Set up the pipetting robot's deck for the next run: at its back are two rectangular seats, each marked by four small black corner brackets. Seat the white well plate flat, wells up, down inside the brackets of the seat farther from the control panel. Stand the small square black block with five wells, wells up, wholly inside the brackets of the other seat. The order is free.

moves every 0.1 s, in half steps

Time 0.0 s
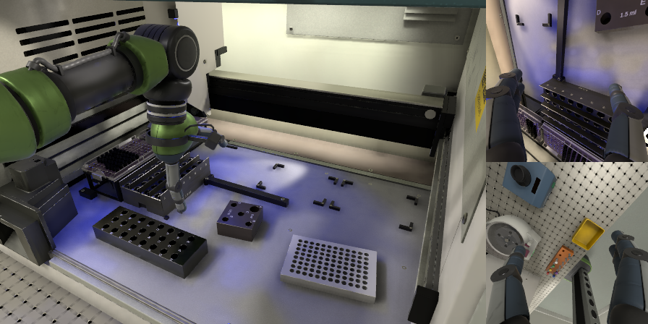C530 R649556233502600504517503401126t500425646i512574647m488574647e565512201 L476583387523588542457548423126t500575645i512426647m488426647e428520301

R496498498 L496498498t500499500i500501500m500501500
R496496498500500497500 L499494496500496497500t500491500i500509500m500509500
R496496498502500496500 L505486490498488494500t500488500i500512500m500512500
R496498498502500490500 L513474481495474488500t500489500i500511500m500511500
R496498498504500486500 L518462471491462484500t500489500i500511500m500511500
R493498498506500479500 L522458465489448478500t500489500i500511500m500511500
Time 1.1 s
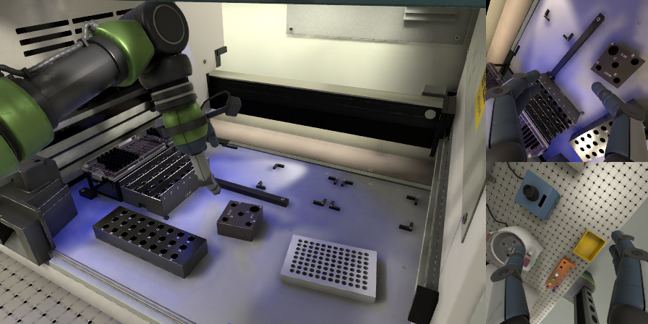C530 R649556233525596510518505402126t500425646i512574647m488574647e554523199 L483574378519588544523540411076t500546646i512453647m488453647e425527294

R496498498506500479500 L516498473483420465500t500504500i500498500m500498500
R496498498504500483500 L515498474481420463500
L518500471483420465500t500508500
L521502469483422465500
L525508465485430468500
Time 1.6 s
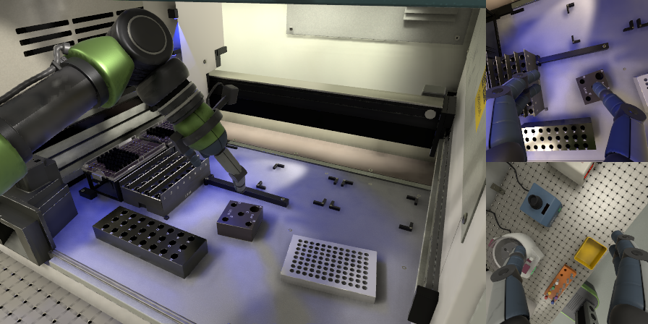C530 R649556233535593512518506402126t500425646i512574647m488574647e549527198 L487574372516589543575517437081t500549646i512452647m488452647e421533285

L528512459486438472500
L525514462489452478500
L519512467493464482500
L513508478496478490500
hold
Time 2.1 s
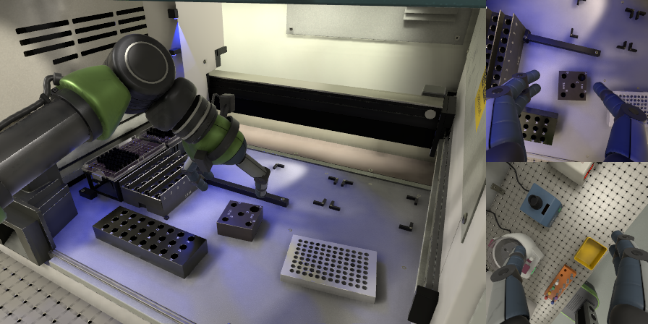C530 R649556233535593512518506402126t500425646i512574647m488574647e549527198 L492577365515590542594501465081t500550646i512451647m488451647e419537277

L500500494500496497500
hold
hold
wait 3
R496496498 L496498498
R493496498 L494498500
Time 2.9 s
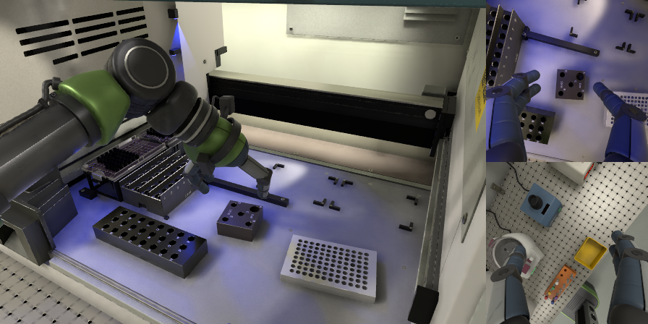C530 R649556233535593512518506402126t500425646i512574647m488574647e549527198 L493577365515589542594500467081t500550646i512451647m488451647e419537276

hold
hold
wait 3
R497496500
Re504506502 Le504506505
hold
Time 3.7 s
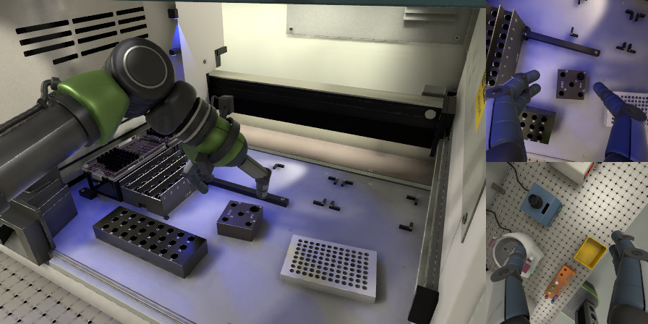C530 R648555233535593512518506402126t500425646i512574647m488574647e549527198 L492577365515590542594500467081t500550646i512451647m488451647e418537276

Re507516502 Le504518505
Re507518502 L497496500e505520506
Re510524502 Le505528506
Re510526502 Le507528508
R499494498e513528502 Le507532508
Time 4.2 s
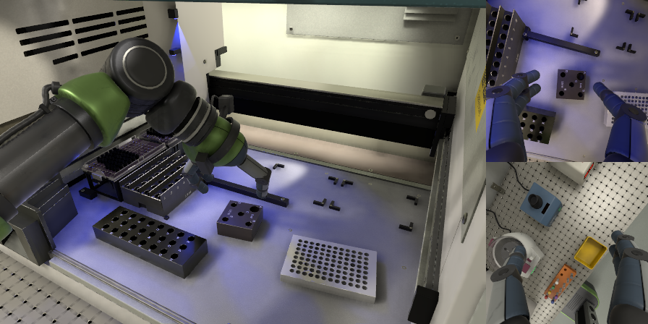C530 R648555233535593512518506402126t500425646i512574647m488574647e550531198 L492577365515590542594500467081t500550646i512451647m488451647e419542277

R499494498e513530502 Le508534509
Re515532502 Le509538511
Re515536502 Le508540512
Re517538504 Le509542513
Re518538503 Le510544515
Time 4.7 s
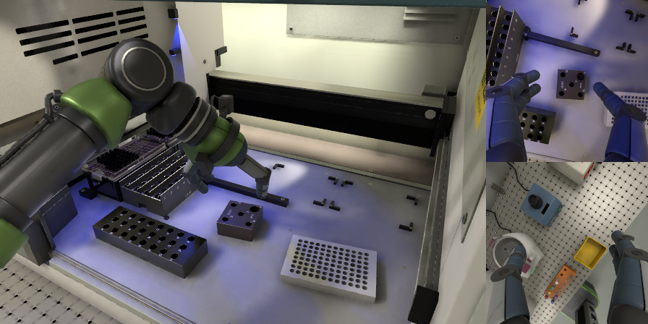C530 R648555233535593512518506402126t500425646i512574647m488574647e553538199 L492577365515589542594500467081t500550646i512451647m488451647e420550278

Re520538504 Le512544516
Re520538504 Le512544516
Re520538504 Le513544518
Re521536503 Le513544518
Re521536503 L499496498e514542519
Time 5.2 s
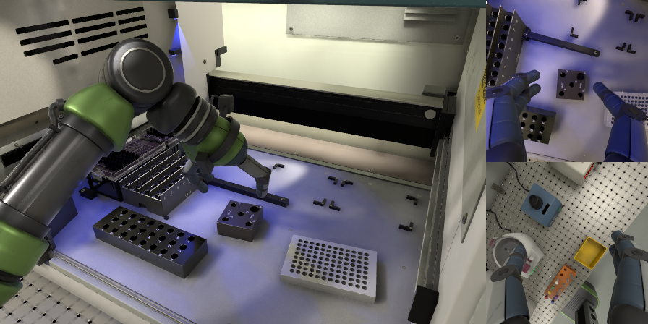C530 R648555233535593512518506402126t500425646i512574647m488574647e557546199 L492577365515589542594500467081t500550646i512451647m488451647e422560281

Re521534503 Le514542519
Re522534504 Le514540519
Re522532504 Le516540521
Re522532504 Le516540521
Re522532504 Le516540521
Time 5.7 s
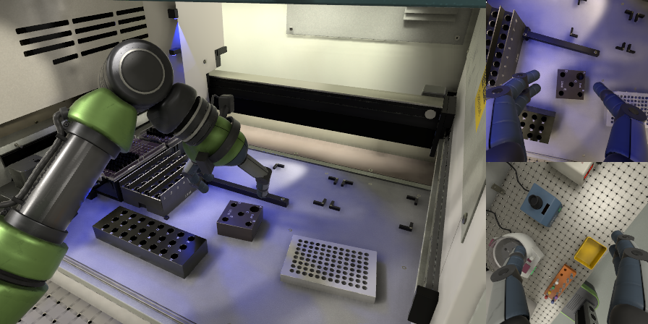C530 R648555233535593512518506402126t500425646i512574647m488574647e561553200 L492576365515589542594500467081t500550646i512451647m488451647e424569285

Re522532504 Le515538524
Re522530504 L496500498e515538524
Re522530504 Le515536524
Re522528504 Le515536524
R496498498e522528504 Le517534525
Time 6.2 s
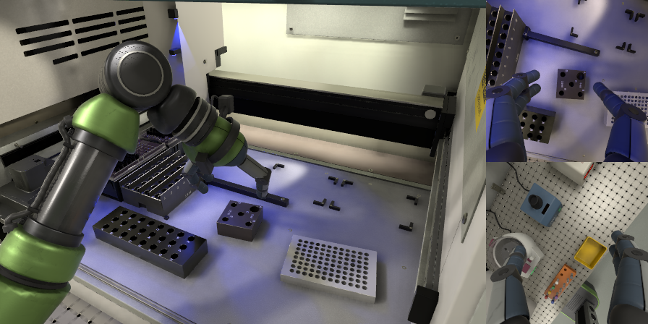C530 R648555233535593512518506402126t500425646i512574647m488574647e566559200 L492576365515589542594500467081t500550646i512451647m488451647e427577289

Re520524504 Le517530522
Re517520504 L497500500e514526519
R497498500e514516504 Le513520518
Re511514504 Le510516515
Re508512503 Le509514511
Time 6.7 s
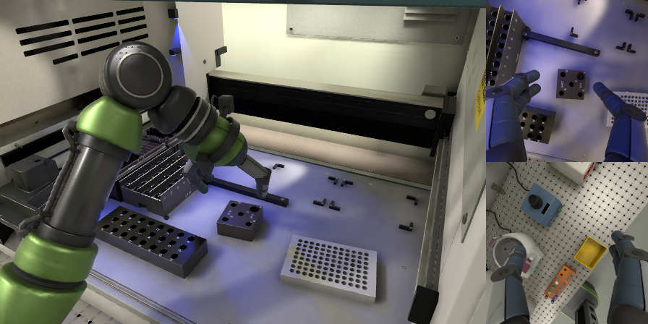C530 R648555233535593512518506402126t500425646i512574647m488574647e570563201 L492576365515590542594500467081t500550646i512451647m488451647e430582293

hold
Re505506503 Le505508506
hold
hold
hold
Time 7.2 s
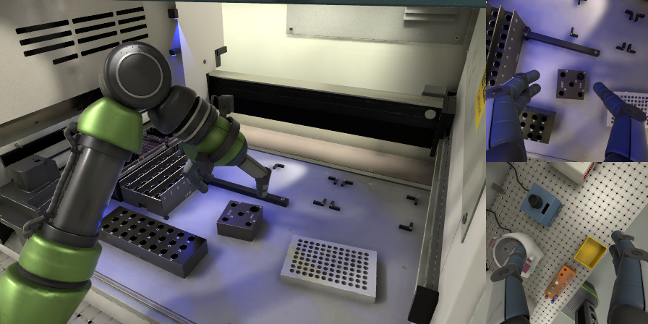C530 R648555233535593512518506402126t500425646i512574647m488574647e571564201 L492576365515589542594500467081t500550646i512451647m488451647e430584294

hold
L503510495
L511524491500498500500
L512544490
L508558491t500497500i500503500m500503500
L503562495t500496500i500504500m500504500
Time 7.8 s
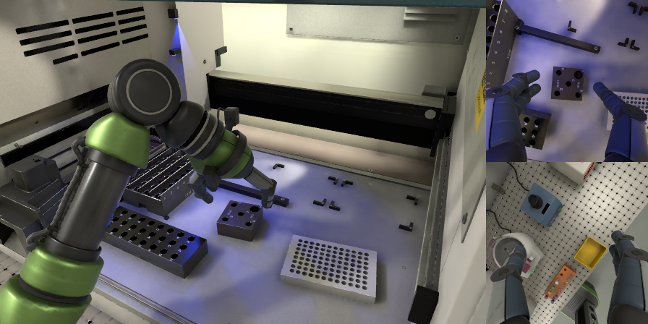C530 R648555233535593512518506402126t500425646i512574647m488574647e571564201 L494582364515590542595500467081t500550646i512452647m488452647e430586291

L500558497
L497548500t500496500i500504500m500504500
L497538500500500500500t500496500
L496524498t500498500
Lt500494499i500505499m500505499
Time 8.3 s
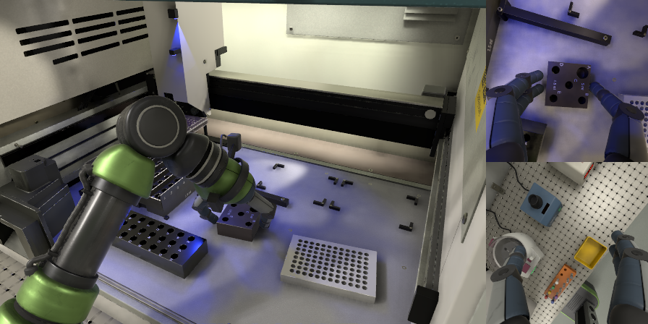C530 R648555233535593512518506402126t500425646i512574647m488574647e571564201 L494592364514590542595500467070t500544646i512457647m488457647e427589287

Lt500500499i500500499m500500499
Lt500497500i500503500m500504500
Lt500495500i500505500m500505500
hold
Lt500500501i500505500
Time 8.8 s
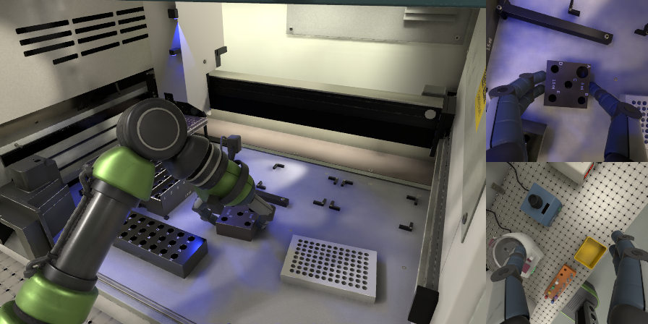C530 R648555233535593512518506402126t500425646i512574647m488574647e571565201 L494592363514590542595500467061t500539645i512462646m488460646e427590287

Lt500502500i500501500m500505500
Lm500505500
hold
Lm500505500
hold
Lm500505500
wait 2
Lm500505500
Lt500493500i500505500
Lt500485498i500511499m500511499
Lt500479495i500516497m500516497
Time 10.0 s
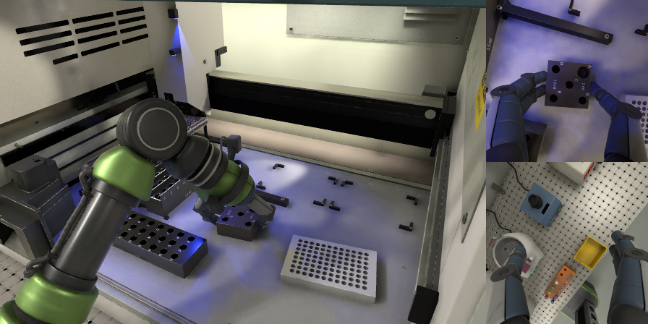C530 R648555233535593512518506402126t500425646i512574647m488574647e571565201 L494592363514590542595501467057t500539646i512464647m488464646e427590287

hold
Lt500480496i500517497m500519497
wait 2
L506488500
L513476502
L532458507499502498500
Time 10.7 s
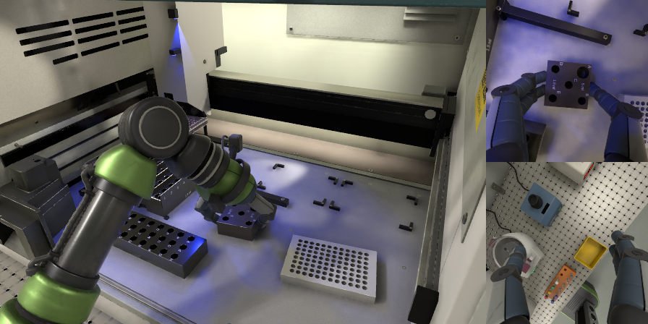C530 R648555233535593512518506402126t500425646i512574647m488574647e571565201 L495592363514590542595501467056t500538645i512465647m488465646e428589288

L552450511499504498500
L583456516500508500500
L606472522502510499500
L626486526502514499500
L630494528502514499500
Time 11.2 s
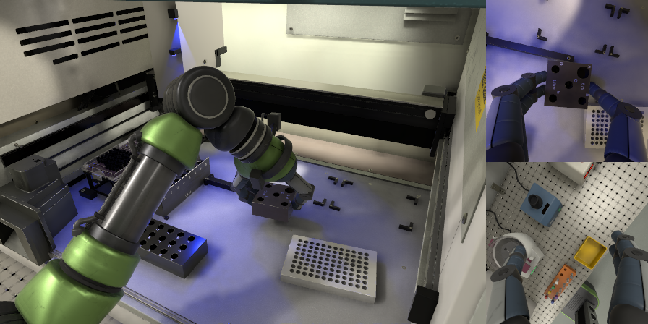C530 R648555233535593512518506402126t500425646i512574647m488574647e571565201 L512585367516590541593500463056t500538645i512465647m488465647e439579295

L633496528502514499500
L629496526502512499500
L615498522502512499500
L599500520500510497500
L580502516
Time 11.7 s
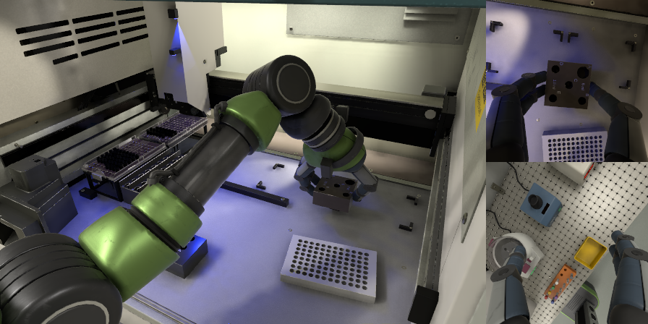C530 R648555233535593512518506402126t500425646i512574647m488574647e571565201 L538585373519590539589501455056t500538645i512465647m488465647e453562301

L567504513500506497500
L557506511
L552506511502504499500
L545506509
L536504505
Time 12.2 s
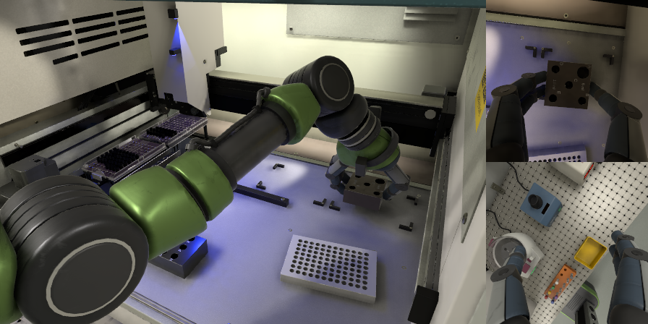C530 R648555233535593512518506402126t500425646i512574647m488574647e571565201 L551587376521590539588500452056t500538645i512465647m488465647e461548304

L521502503
hold
hold
hold
hold
hold
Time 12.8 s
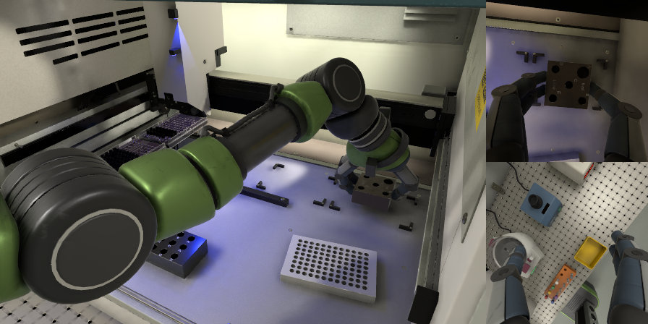C530 R648555233535593512518506402126t500425646i512574647m488574647e571565201 L555588376522590539588500452056t500538645i512465647m488465647e463543305

hold
hold
L495494497
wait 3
L496506495498500501500
L496514495498500504500
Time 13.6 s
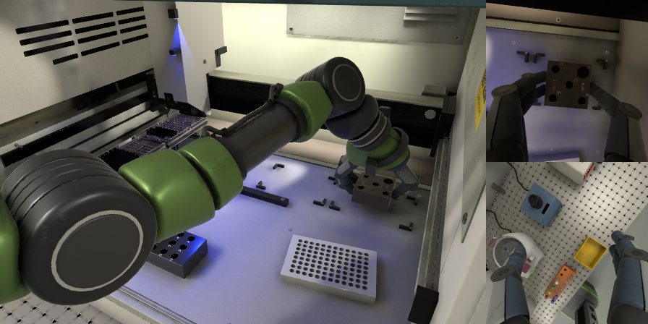C530 R648555233535593512518506402126t500425646i512574647m488574647e571565201 L554588376521590539588500452056t500538645i512465647m488465647e463543305

L496520495
L495520497498498504500t500485498i500513498m500514498
L495514497t500495499i500504499m500505499
Lt500501500i500499500m500499500
Lt500502500i500498500m500498500
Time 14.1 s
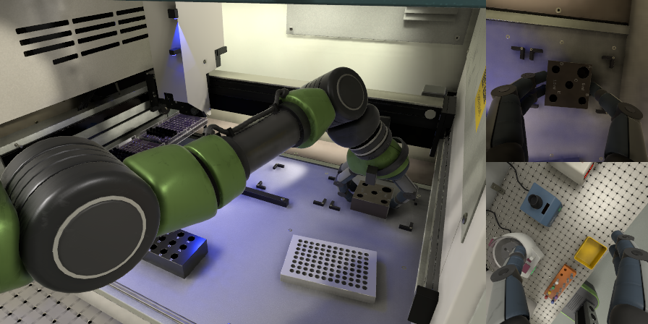C530 R648555233535593512518506402126t500425646i512574647m488574647e571565201 L554592376519591538588502452058t500539645i512464647m488464647e464541305

Lt500503500i500497500m500497500
Lt500504500i500496500m500496500
Lt500507500i500492500m500492500
Lt500505500
hold
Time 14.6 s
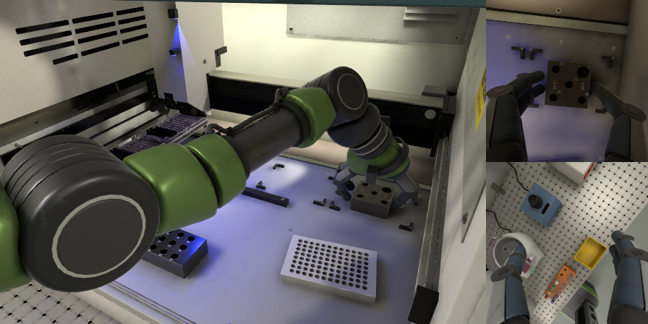C530 R648555233535593512518506402126t500425646i512574647m488574647e571565201 L554592376519591538588502452072t500546645i512457647m488457647e464540305

hold
hold
hold
L490492488t500508501i500492500m500492500
L482484479t500516501i500483500m500483500
L473472463498498501500t500520501i500479500m500479500
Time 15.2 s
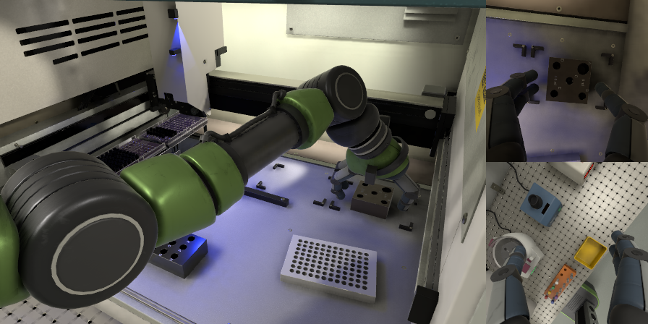C530 R648555233535593512518506402126t500425646i512574647m488574647e571565201 L553590374519591538588502452095t500557646i512445647m488445647e463544304

L461462449496496501500t500518501i500483501m500483501
L448458431494492502500t500514500i500486500m500486500
L437460415493488504500t500509499i500491499m500491499
L428470401488486505500i500495499m500495499
L425482396487482506500
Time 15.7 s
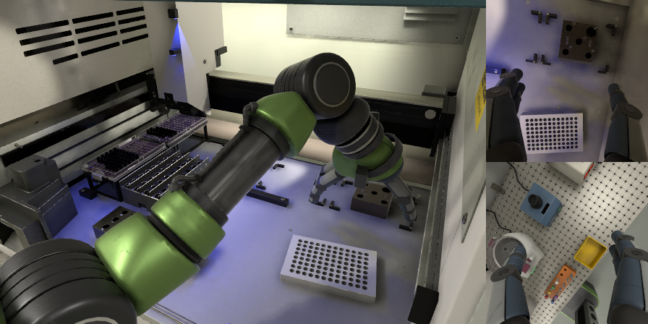C530 R648555233535593512518506402126t500425646i512574647m488574647e571565201 L542583359515593534591501458126t500575646i512426647m488426647e457562296

L422496395487484506500
L428506399488486505500
L435512410491490505500
L446516425493492504500
L459514443
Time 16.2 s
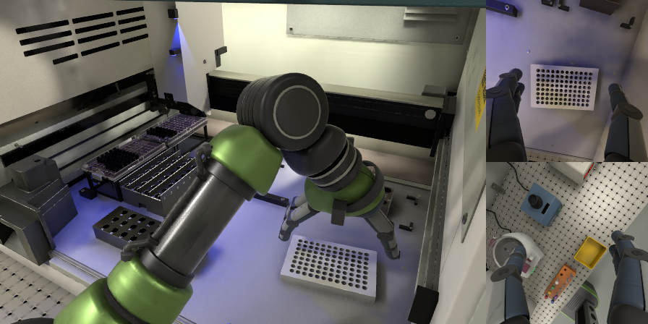C530 R648555233535593512518506402126t500425646i512574647m488574647e571565201 L529585340510595529594501466126t500575646i512426647m488426647e450577286

L470512460
L480506477498498501500
hold
hold
hold
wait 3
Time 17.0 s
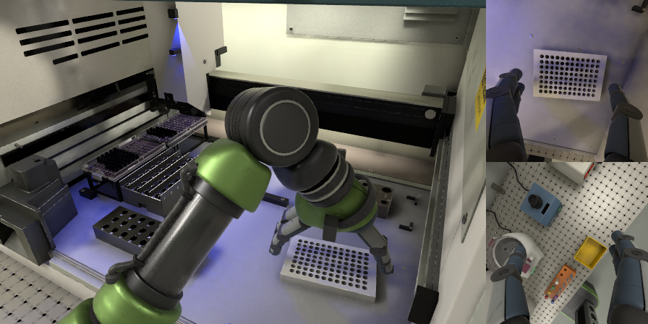C530 R648555233535593512518506402126t500425646i512574647m488574647e571565201 L526586337509595529594501467126t500575646i512426647m488426647e447581283

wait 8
L500500500
hold
hold
hold
L501506502
L503516503502498499500
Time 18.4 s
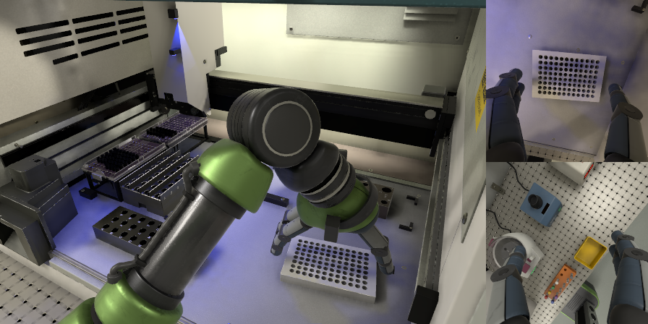C530 R648555233535593512518506402126t500425646i512574647m488574647e571565201 L527587337509595529594501467126t500575646i512426647m488426647e447581283

L503524503
L500528500
L498528501
L497524500
L497516500
